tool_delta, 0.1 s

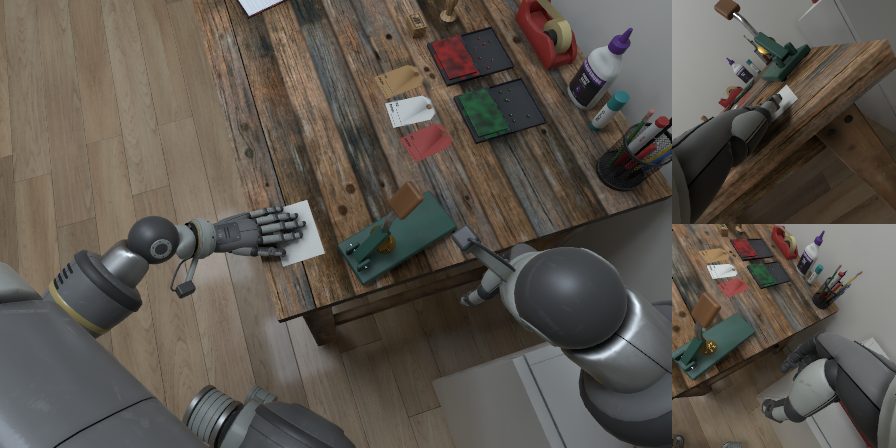R 156 530 129, -36 93 -10, 67 33 66, 23, tips 13 14 105, 13 64 105, 5 37 62, -9 34 56, -18 33 50. L -155 789 263, 25 96 8, -92 26 -29, 25, tips 47 -87 62, 22 -120 82, 4 -130 84, -15 -122 82, -33 -103 71. Camera 1516, -2 93 37, 100 3 0

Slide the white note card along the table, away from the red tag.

R506493534510509512492t500506500i500496500m500500501r500500500l500500500 L545511498500500500501t500500500i501499497m500500499r500500500l500500500
